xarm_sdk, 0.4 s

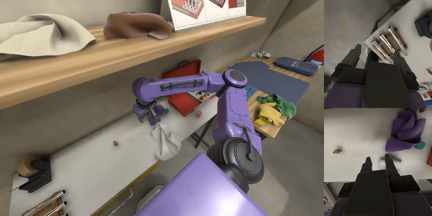R 426 -185 118, 21 2 -98, 12 -99 1, 40. L 319 380 121, -1 0 -100, 64 -77 0, 94. Base. Head -38 48. Camera 112 -49 555, 53 -41 -74, -62 -79 0
right.set_servo_cartesian([425.8, -184.8, 117.7, 179.6, -12.2, 6.8])
right.set_gripper_position(363)
left.set_servo_cartesian([319.0, 379.7, 121.4, -179.9, 0.3, 39.9])
left.set_gripper_position(850)
base.move(0.0, 0.0, 0.0)
head.move(-38.1, 48.0)

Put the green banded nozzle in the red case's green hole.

right.set_servo_cartesian([433.0, -79.9, 105.7, 179.9, -12.8, 10.3])
left.set_servo_cartesian([319.0, 380.0, 121.4, -180.0, 0.3, 39.9])
